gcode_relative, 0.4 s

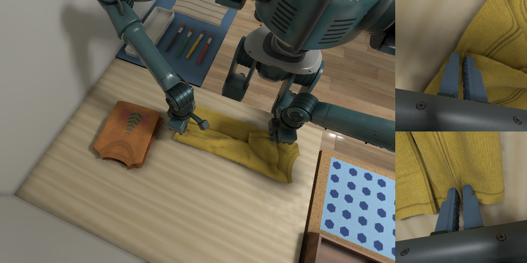R 379 -240 18, 0 0 -100, 100 0 0, 7. L 288 71 26, 0 1 -100, 95 32 0, 8. Base. Camera 628 -90 684, -35 -13 -93, -39 92 1

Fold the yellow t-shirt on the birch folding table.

T1 G91 G1 X-0.1 Y0.0 Z-0.3 A0.0 B0.0 C0.0 S2.3
T2 G91 G1 X-0.2 Y0.0 Z-0.4 A0.0 B0.0 C0.0 S2.6
